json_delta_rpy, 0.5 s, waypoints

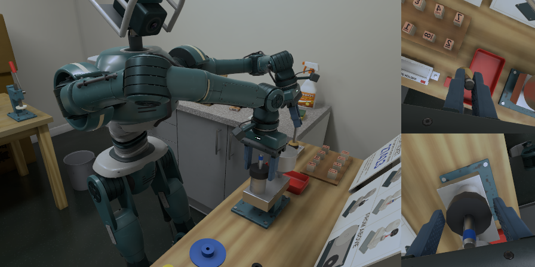R 465 33 154, 0 0 -100, -99 12 0, 67. L 462 299 206, 39 7 -92, 16 -99 -1, 11. Base. Camera 738 -570 573, -56 71 -43, 78 62 1

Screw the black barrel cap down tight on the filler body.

{"right": {"position": {"x": -0.6, "y": 0.7, "z": 0.0}, "rotation": {"roll": 0.0, "pitch": 0.0, "yaw": 44.1}}, "left": {"position": {"x": -0.3, "y": -0.2, "z": 0.6}, "grip": 0.00}, "base": {"forward": -0.5, "left": -0.3, "turn_left": 0.0}}
